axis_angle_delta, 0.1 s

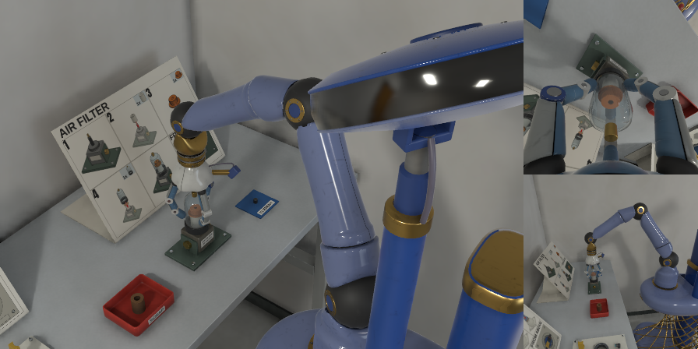R 523 -96 106, 0 1 -100, -14 99 1, 45, tips 0 -31 146, 26 15 146, -26 15 146. Base. Camera -275 736 1138, 46 -63 -63, -81 -59 0

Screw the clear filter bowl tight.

position: 0.0 0.1 0.1; rotation: -0.01 0.01 -1.00 29.0; gripper: 3.0; thumb: 0.0 1.6 -0.6; index: -1.9 -0.9 -0.8; middle: 1.9 -1.1 -0.9
base: 0.0 0.0 0.0
